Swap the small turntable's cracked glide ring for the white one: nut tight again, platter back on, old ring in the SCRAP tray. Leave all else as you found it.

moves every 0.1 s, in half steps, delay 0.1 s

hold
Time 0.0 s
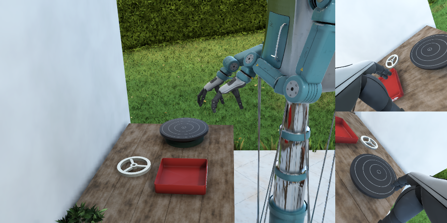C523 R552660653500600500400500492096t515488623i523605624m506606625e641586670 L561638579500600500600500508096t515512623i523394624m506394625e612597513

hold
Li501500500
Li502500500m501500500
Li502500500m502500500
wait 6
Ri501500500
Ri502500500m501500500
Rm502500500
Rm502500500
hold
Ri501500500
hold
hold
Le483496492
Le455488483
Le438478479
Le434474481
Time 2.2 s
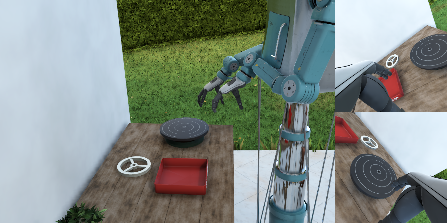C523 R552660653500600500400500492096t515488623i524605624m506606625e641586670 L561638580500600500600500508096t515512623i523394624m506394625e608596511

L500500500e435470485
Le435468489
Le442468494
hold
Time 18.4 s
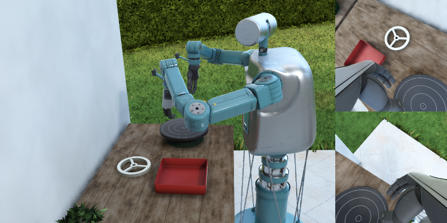C523 R525645665478574437526567570040t515519624i523574625m506574625e568620730 L502645600523574563525433570039t515480624i524426625m506426625e524625529

R500540500e488548503 L500540500e488542497
R500540500e488546503 L500540500e488542497
R500540500e487546505 L500540500e488542497
R500542500e487548505 L500542500e486542497
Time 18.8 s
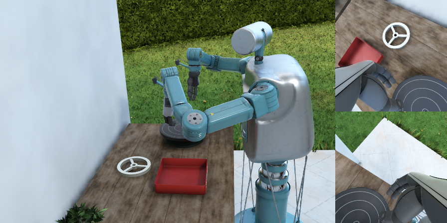C523 R525655665478575437526567570040t515519624i523574625m506574625e565630731 L502655600523574563525433570039t515480624i524426625m506426625e522634528

R500544500e487550505 L500544500e486544497
R500542500e487550505 L500542500e486544497
R502538500e486548503 L500538500e486542499
R502536500e486544503 L502534500e486540499
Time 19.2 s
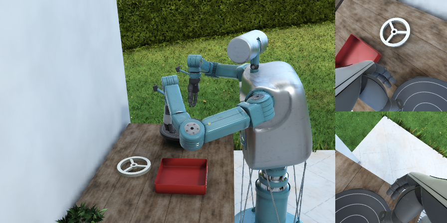C523 R525664665478574437526567570040t515519624i523574625m506574625e563640732 L502664600523574563525433570039t515480624i524426625m506426625e519643528

R500530498e484540502 L502530500e484536498
R500522500e484534502 L500524500500500502500e486530499
R500516500e490526501 L500516500e490520499
R502510500e496516500 L502508500e496510500
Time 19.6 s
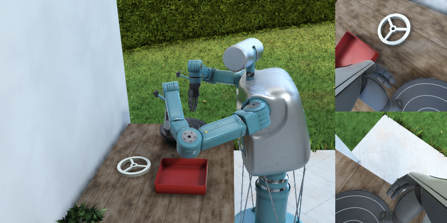C523 R525670665478574437526567570040t515519624i523574625m506574625e559649732 L502670600523574563525433570039t515480624i524426625m506426625e516651527

R502504498500500502500
hold
hold
L500502500
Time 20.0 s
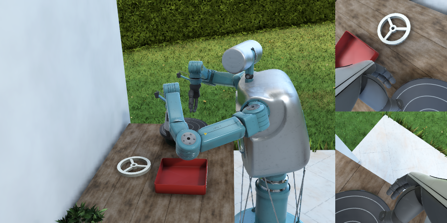C523 R526671665477574437525567570040t515519624i523574625m506574625e559651732 L502671600522574563525433570039t515480624i524426625m506426625e515652527

hold
R500504500 L500504500
R500514500500500498500 L500514502
R498526498e507500507 L500526502e503500490
R498538496e513496511 L502538504e506496483
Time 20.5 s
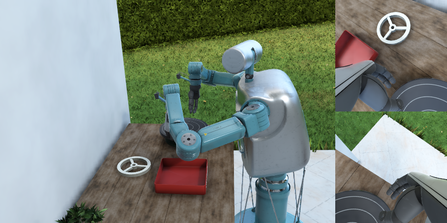C523 R526673664478574437526567570040t515519624i523574625m506574625e559651732 L503673601523574563525433570039t515480624i524426625m506426625e515653527

R499544494e513496511 L502544504e508496483
R499546490e509498507 L503546506e505496486
R495540487e502494502 L503540512e503492494
R492526481e491490493 L506526521e496486504
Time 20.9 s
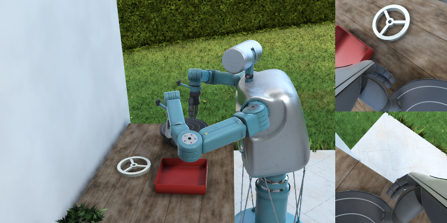C523 R525681663478574437526567570040t515519624i523574625m506574625e561650734 L503681602523574563525433570039t515480624i524426625m506426625e517652524

R490510477t500504500i500496500m500496500 L509510525t500496500i500504500m500504500e491482513
R492504477t500505500i500495500m500495500 L510502523t500495500i500505500m500505500e490488515
R494500481i500495500 L506500519t500495500m500505500
R497500490t500504500i500495500m500495500 Lt500495500i500505500m500505500
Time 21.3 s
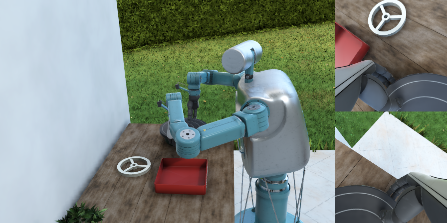C523 R524685659478574437526567570034t515522624i523571625m506571625e558650732 L505685606522574563525433570034t515477624i524429625m506429625e515649526

R498500496t500503500i500495500m500495500 Lt500496500i500505500m500505500
Rt500503500i500495500m500495500 Lt500501500m500505500
Rt500498500i501500500m500495500 Li500499500m500505500
Rm500495500 Lm500503500
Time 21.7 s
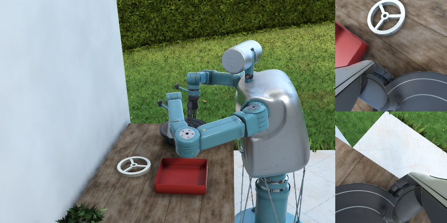C523 R523685657478575437526567570026t515525624i524566626m506565625e557650731 L505684607523574563525433570026t515475625i524433626m506435626e515649527

Rt501502499i500497499m500499499 Lt501490498i500505499m500502499
Rt501513497i499491498m500496497 Lt501481495i499510497m500507496
Rt502522494i498487496m500491495 Lt502473491i498514496m500512494
R500498500t502525493i498486496m500488495 L500498500
R500490500 L500490500
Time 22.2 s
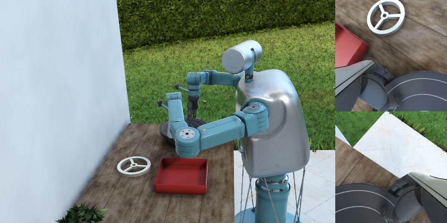C523 R523685657477574437526567570021t515528623i524564625m506563624e557650731 L505684607523574563525433570021t515471624i524434625m506437625e515649527

R500480500 L500480500
R500468502 L500468500t503478493e498468502
R500462500t503521493e494462497 L500460500e498452500
R502458500e496454500 L500458498496502502500e498446500
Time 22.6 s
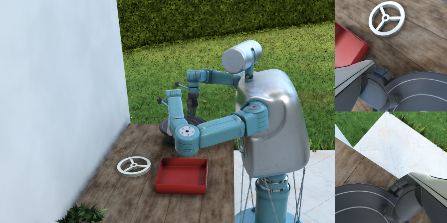C523 R523680657477574436525568569020t515529624i524564625m507563625e556648731 L505680608523574564525432569020t515470623i523435625m507437625e515647527

R502460500e494464497 L500462498e500454500
R500468502504500498500e494478495 L500468500e498468502
R500478500e494486495 L500478500e498482502
R500490500
